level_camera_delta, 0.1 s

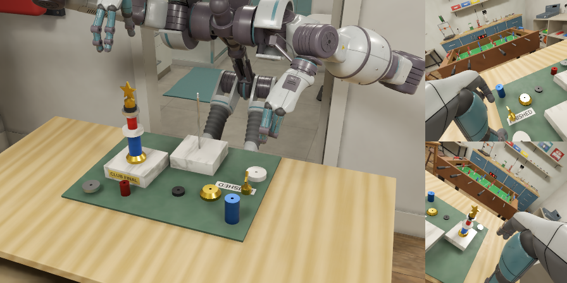R -276 390 1260, 0 100 0, -37 0 -93, 119, tips 21 -14 152, 30 130 154, 6 130 155. L 129 549 973, -23 97 10, 37 -1 93, 40, tips 22 -15 149, 23 -97 143, 9 -54 93. Camera 1558, -1 51 86, 100 1 0

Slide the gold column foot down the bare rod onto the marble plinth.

R500500500500500500500 L456536490501500507484t501485495i502511498m500500496
